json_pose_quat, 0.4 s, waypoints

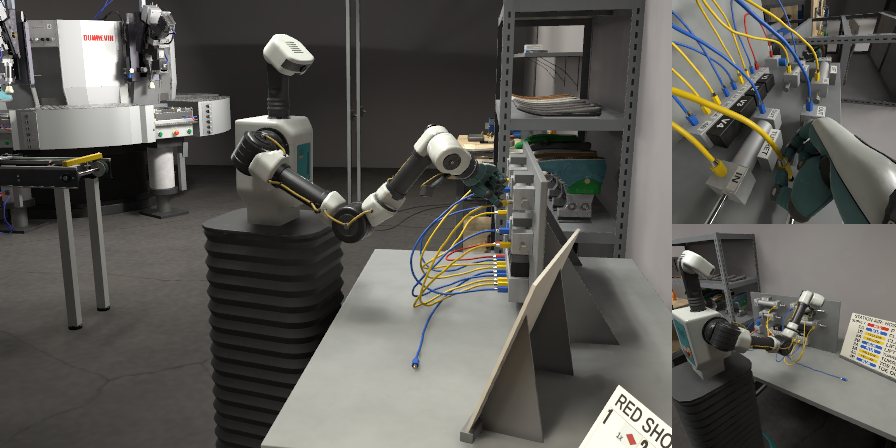R 666 -102 299, 74 15 -66, -20 98 -1, 3, tips 18 33 107, 18 58 108, 6 45 63, -10 43 55, -22 42 50. Base. Camera 966 -1828 651, -39 89 -22, 92 40 -1
{"arm": {"position": [0.666, -0.102, 0.299], "rotation": [0.410, -0.094, 0.906, 0.040], "gripper": 0.003, "thumb": [0.018, 0.033, 0.107], "index": [0.018, 0.058, 0.108], "middle": [0.006, 0.045, 0.063], "ring": [-0.010, 0.043, 0.055], "little": [-0.022, 0.042, 0.050]}, "base": [0.000, 0.000, 0.000]}

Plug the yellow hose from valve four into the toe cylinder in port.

{"arm": {"position": [0.671, -0.101, 0.298], "rotation": [0.413, -0.092, 0.905, 0.042], "gripper": 0.000, "thumb": [0.019, 0.045, 0.100], "index": [0.021, 0.047, 0.102], "middle": [0.006, 0.045, 0.062], "ring": [-0.010, 0.044, 0.055], "little": [-0.021, 0.042, 0.051]}}
